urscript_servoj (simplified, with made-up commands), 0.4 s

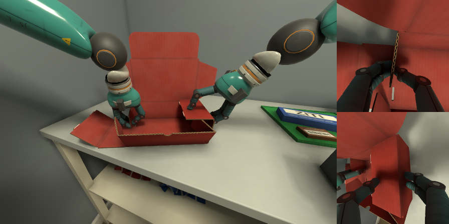R joints 103 60 -118 104 -79 13 -31, 514 -102 898, 32 54 -78, 5 -83 -55, 55, tips 0 -38 145, 12 32 146, -12 37 146. L joints 96 45 -103 93 -107 56 -8, 539 130 845, 32 3 -95, 8 -100 0, 0, tips 0 5 142, 12 -7 145, -12 -10 148. Torso joints 483. Base. Head 0 28. Camera 198 0 1066, 88 0 -47, 0 -100 0
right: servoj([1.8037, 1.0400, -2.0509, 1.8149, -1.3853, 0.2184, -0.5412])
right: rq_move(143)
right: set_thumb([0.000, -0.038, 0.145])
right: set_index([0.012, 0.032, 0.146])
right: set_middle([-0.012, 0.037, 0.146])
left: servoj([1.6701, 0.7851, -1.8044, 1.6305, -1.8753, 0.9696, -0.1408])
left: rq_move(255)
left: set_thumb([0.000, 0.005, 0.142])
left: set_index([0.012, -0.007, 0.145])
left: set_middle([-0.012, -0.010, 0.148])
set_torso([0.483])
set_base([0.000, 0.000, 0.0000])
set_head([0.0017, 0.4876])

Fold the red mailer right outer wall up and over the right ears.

right: servoj([1.8107, 1.0403, -2.0517, 1.8153, -1.3865, 0.2236, -0.5372])
right: rq_move(174)
right: set_thumb([0.000, -0.034, 0.145])
right: set_index([0.012, 0.030, 0.146])
right: set_middle([-0.012, 0.031, 0.146])
left: servoj([1.6689, 0.7917, -1.8014, 1.6269, -1.8541, 0.9695, -0.1610])
left: rq_move(246)
left: set_thumb([0.000, 0.010, 0.143])
left: set_index([0.012, -0.012, 0.145])
left: set_middle([-0.012, -0.014, 0.148])
set_base([0.000, 0.000, 0.0001])
